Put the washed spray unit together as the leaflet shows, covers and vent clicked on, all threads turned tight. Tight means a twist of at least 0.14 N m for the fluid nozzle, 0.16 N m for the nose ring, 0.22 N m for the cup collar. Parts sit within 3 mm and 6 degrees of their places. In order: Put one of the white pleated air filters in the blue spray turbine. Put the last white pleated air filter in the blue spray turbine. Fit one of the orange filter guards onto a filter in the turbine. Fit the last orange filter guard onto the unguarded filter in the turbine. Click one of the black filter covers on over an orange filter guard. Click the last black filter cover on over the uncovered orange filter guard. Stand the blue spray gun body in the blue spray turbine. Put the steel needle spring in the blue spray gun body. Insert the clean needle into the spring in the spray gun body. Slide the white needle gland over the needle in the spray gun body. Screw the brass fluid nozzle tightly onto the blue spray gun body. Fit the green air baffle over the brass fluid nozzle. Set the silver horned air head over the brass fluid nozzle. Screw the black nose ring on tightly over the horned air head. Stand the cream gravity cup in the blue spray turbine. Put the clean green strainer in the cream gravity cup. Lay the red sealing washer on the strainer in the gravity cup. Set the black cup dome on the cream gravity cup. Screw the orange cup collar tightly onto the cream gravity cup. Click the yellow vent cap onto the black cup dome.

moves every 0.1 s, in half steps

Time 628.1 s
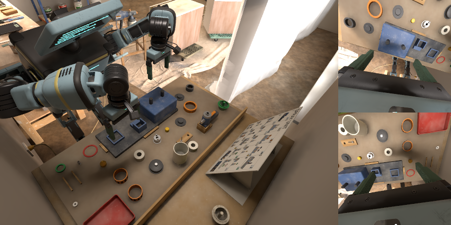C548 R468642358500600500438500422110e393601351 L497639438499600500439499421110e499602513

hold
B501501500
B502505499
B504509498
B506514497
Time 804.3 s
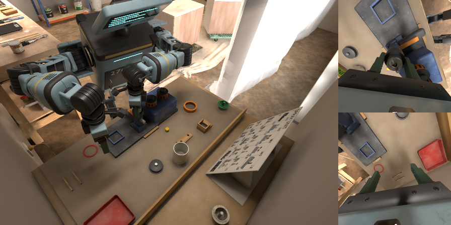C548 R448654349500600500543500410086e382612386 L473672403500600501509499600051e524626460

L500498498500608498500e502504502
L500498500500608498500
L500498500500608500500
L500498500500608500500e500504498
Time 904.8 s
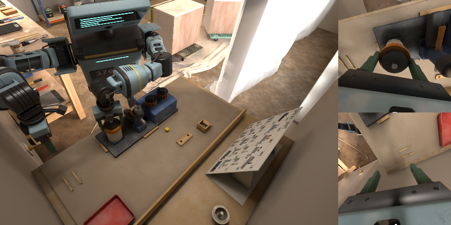C548 R401654348500600500556500417083e344613397 L446678386501600500593499538078e500627441

L498500500498514500500
L498500500500524500500
L500500498500522502500
L500500498500514502500
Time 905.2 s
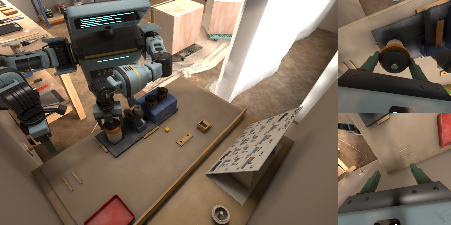C548 R401654348500600500556500417083e344613397 L445678386500600500597500526077e500628440

hold
L498500500500504500500
hold
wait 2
L500500498498502500516
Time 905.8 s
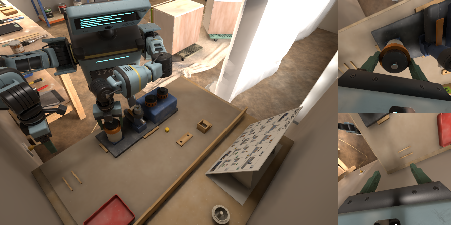C548 R401654348500600500556500417083e344613397 L445678386500600501597500524077e500628440

hold
hold
hold
hold
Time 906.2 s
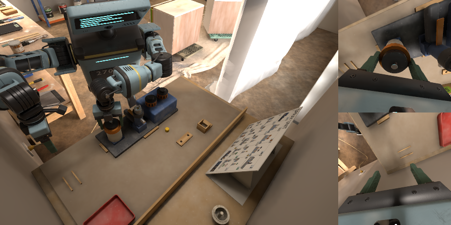C548 R401654348500600500556500417083e344613397 L445678386500600500597500524078e500628440

hold
L500500500
hold
hold
hold
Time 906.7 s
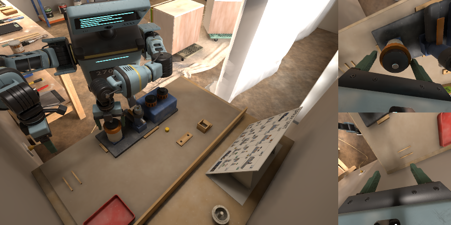C548 R401654348500600500556500417083e344613397 L445678386500600500597500523093e500628441

L500478500
L502454502
L511430504500498500500
L526418509500496500492
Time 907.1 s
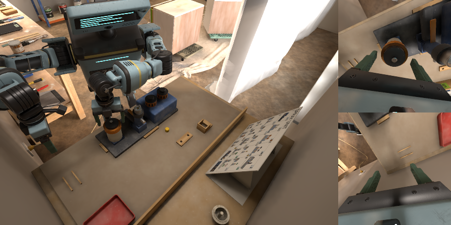C548 R401654348500600500556500417083e344613397 L446670386500600500597500524093e500624441

L556426516500492500500e540458521
L584446523502488500485e564464529
L598464527502486500500
L605476530500484500478
